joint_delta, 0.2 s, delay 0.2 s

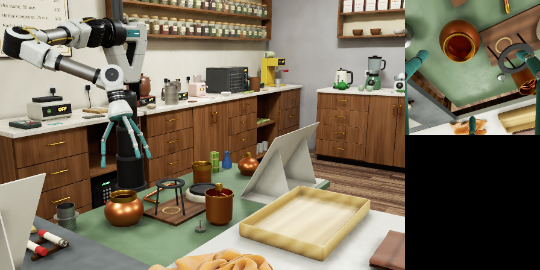R joints 57 81 -86 119 50 -58 16, 509 -448 943, 34 -8 -94, 77 59 23, 175, tips 0 -96 200, 83 48 200, -83 48 200. Torso joints 501. Base. Camera 1516 -1332 1292, -60 77 -20, 79 61 -1

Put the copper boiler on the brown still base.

R546506463518508437544500t500500500i500500500m500500500 B500500500
